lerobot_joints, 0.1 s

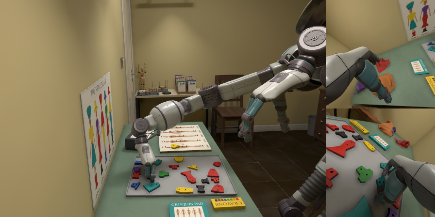R joints 94 15 -83 43 115 -69 -87, 847 -13 3, -1 3 -100, -23 97 3, 24, tips 24 28 133, 25 89 135, 9 55 81. L joints 105 94 -60 141 71 -86 66, 498 416 403, 2 1 -100, -94 -35 -3, 119, tips 22 14 152, 30 -130 154, 6 -130 154. Torso joints 460. Base. Camera 783 1053 645, -1 -96 -26, -100 1 -2
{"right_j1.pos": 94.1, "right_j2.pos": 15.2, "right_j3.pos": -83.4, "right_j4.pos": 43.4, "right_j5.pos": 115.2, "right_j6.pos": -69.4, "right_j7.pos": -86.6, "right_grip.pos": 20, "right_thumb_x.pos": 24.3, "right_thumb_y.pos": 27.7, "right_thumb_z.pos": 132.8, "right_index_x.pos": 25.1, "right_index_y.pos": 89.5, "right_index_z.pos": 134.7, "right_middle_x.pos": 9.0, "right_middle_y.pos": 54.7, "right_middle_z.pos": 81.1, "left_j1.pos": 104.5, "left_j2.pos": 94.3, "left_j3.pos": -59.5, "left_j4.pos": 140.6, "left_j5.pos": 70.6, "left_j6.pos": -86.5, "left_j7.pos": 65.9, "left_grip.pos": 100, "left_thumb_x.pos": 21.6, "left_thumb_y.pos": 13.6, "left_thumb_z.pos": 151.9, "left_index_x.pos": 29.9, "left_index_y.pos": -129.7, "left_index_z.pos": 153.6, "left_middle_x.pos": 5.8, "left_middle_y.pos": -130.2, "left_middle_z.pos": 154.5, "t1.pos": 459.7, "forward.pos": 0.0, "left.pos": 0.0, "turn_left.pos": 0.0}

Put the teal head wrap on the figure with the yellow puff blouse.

{"right_j1.pos": 93.9, "right_j2.pos": 15.0, "right_j3.pos": -83.4, "right_j4.pos": 43.0, "right_j5.pos": 115.2, "right_j6.pos": -69.4, "right_j7.pos": -87.0, "right_grip.pos": 8, "right_thumb_x.pos": 24.2, "right_thumb_y.pos": 33.7, "right_thumb_z.pos": 131.8, "right_index_x.pos": 25.7, "right_index_y.pos": 84.0, "right_index_z.pos": 134.0, "right_middle_x.pos": 9.0, "right_middle_y.pos": 55.7, "right_middle_z.pos": 79.0, "left_j1.pos": 104.5, "left_j2.pos": 94.2, "left_j3.pos": -59.5, "left_j4.pos": 140.5, "left_j5.pos": 70.5, "left_j6.pos": -86.6, "left_j7.pos": 65.9, "left_grip.pos": 100, "left_thumb_x.pos": 21.6, "left_thumb_y.pos": 13.6, "left_thumb_z.pos": 151.9, "left_index_x.pos": 29.9, "left_index_y.pos": -129.7, "left_index_z.pos": 153.6, "left_middle_x.pos": 5.8, "left_middle_y.pos": -130.2, "left_middle_z.pos": 154.5, "t1.pos": 459.5, "forward.pos": -0.1, "left.pos": 0.1, "turn_left.pos": 0.0}
